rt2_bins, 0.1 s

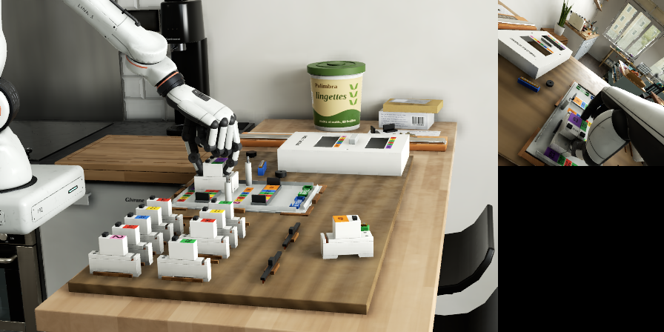R 516 139 80, 0 1 -100, 100 -2 0, 22, tips 20 37 175, 22 97 177, 9 64 89, -15 61 80, -32 59 72. Base. Camera 1034 -1576 544, -24 94 -25, 97 24 -4

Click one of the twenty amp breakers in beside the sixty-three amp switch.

0 129 128 132 128 128 128 242 128 128 128 128 128 128 128 128 128 128 128 128 128 128 128 128 128 128
